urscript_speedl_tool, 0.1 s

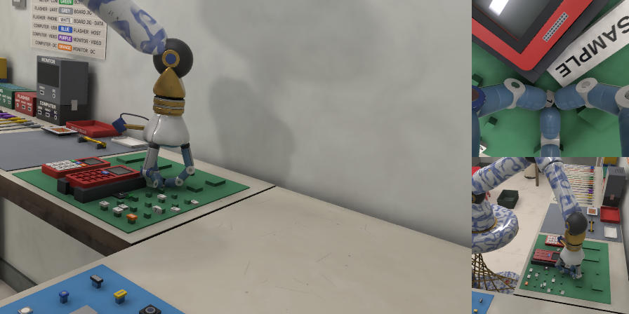R -115 267 744, 0 100 -1, 41 1 91, 9, tips 0 -12 132, 11 6 132, -11 6 132. Base. Camera 1122, 3 24 97, 99 -13 0

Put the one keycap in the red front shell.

speedl(in_tool([0.000, 0.001, -0.007, 0.00, 0.00, 0.00]), a=5)
rq_move(255)
set_thumb([0.000, 0.015, -0.012])
set_index([-0.015, -0.015, -0.016])
set_middle([0.000, -0.010, -0.010])
set_base([0.000, 0.000, 0.00])
